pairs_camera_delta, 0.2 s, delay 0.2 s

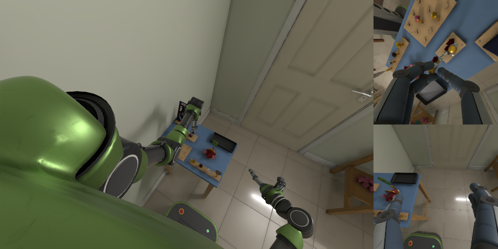R 392 263 726, 32 -22 92, 91 34 -23, 126, tips 0 -75 146, 12 74 147, -12 74 147. L 53 18 1041, 1 78 62, -3 -62 78, 2, tips 0 12 145, 12 -11 146, -12 -2 143. Base. Head 32 56. Camera 1024, 0 -56 -83

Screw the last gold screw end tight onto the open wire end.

R: position x=+0 y=+0 z=-1 rotation rx=+0.1 ry=+0.0 rz=+0.0 index index_x=+0 index_y=+0 index_z=+0 middle middle_x=+0 middle_y=+0 middle_z=+0 | L: position x=+0 y=+2 z=-2 rotation rx=-0.3 ry=-0.1 rz=-0.3 grip=+24 thumb thumb_x=+0 thumb_y=+7 thumb_z=+1 index index_x=+0 index_y=-9 index_z=+0 middle middle_x=+0 middle_y=-24 middle_z=+5 | base forward=+0 left=+0 turn_left=+0.0 | head pan=-0.1 tilt=+0.0
